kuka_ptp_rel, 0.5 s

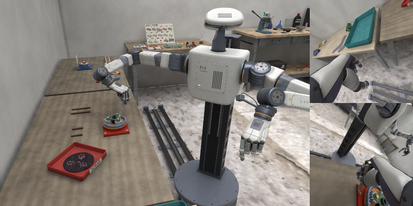R joints 104 104 -110 101 -54 103 69, 264 -475 97, -6 12 -99, -38 92 13, 0, tips 15 43 124, 23 53 125, 6 52 125, -10 40 62, -22 39 56. L joints 65 71 -56 125 64 -75 43, 497 273 163, 0 0 -100, -99 17 0, 32, tips 15 -14 124, 15 -79 126, 6 -43 74, -9 -40 66, -21 -39 60. Torso joints 611. Base. Camera 1263 345 705, -77 -47 -44, -52 86 -1

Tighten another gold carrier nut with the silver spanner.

R: PTP_REL {A1 -0.77, A2 2.01, A3 0.01, A4 1.28, A5 -2.15, A6 -1.22, A7 -0.45}
L: GRIP(32.1)
